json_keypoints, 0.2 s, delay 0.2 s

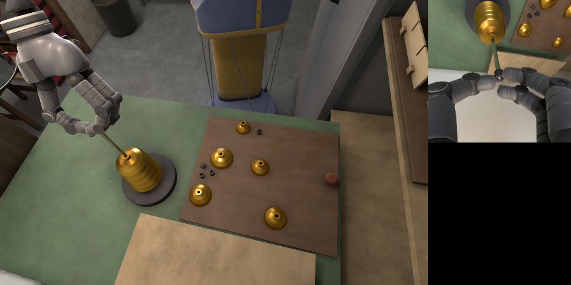R 791 -365 1256, 44 12 -89, 6 98 17, 4, tips 0 -16 159, 15 13 161, -15 7 158. Base. Camera 1039 -103 1624, -47 -7 -88, 5 99 -10
{"arm": {"points": [738.7, -379.6, 1362.6, 790.8, -376.5, 1253.8, 792.2, -352.9, 1257.8], "thumb": [0.0, -16.3, 159.0], "index": [15.2, 13.3, 160.9], "middle": [-15.2, 7.1, 158.3]}, "base": [0.0, 0.0, 0.000]}

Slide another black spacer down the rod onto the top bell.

{"arm": {"points": [739.2, -379.9, 1314.2, 791.4, -374.7, 1205.7, 792.6, -355.0, 1209.1], "thumb": [0.0, -11.5, 155.7], "index": [15.2, 6.3, 156.9], "middle": [-15.2, 7.0, 158.4]}}
